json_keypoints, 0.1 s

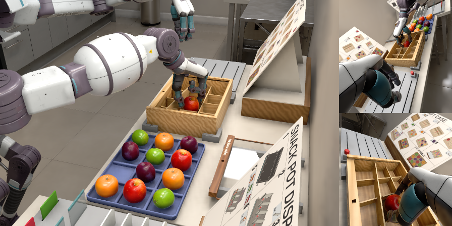R 874 101 865, -1 0 -100, 71 71 0, 28, tips 22 25 153, 22 90 154, 9 56 78. L 746 436 960, 0 0 -100, -71 71 0, 16, tips 22 -40 153, 34 -76 155, 9 -76 154. Base. Camera 1154 -966 1459, -27 82 -50, 95 31 -1
{"right": {"points": [874.8, 101.1, 985.3, 857.2, 84.3, 865.4, 890.9, 118.1, 865.3], "thumb": [22.3, 24.8, 153.0], "index": [22.1, 90.2, 154.3], "middle": [8.8, 55.7, 78.4]}, "left": {"points": [745.7, 436.1, 1080.4, 733.1, 448.3, 960.3, 758.2, 423.0, 960.4], "thumb": [21.6, -40.1, 152.9], "index": [33.8, -75.9, 154.7], "middle": [9.0, -76.3, 154.5]}, "base": [0.0, 0.0, 0.000]}

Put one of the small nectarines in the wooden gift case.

{"right": {"points": [874.6, 101.0, 985.6, 862.4, 89.6, 865.6, 885.5, 112.8, 865.6], "thumb": [23.7, 36.7, 151.0], "index": [23.7, 79.9, 152.4], "middle": [8.8, 55.7, 78.1]}, "left": {"points": [745.4, 435.7, 1080.6, 732.8, 447.9, 960.6, 757.9, 422.7, 960.6], "thumb": [21.6, -40.2, 152.9], "index": [33.8, -75.8, 154.7], "middle": [9.5, -76.9, 154.5]}}
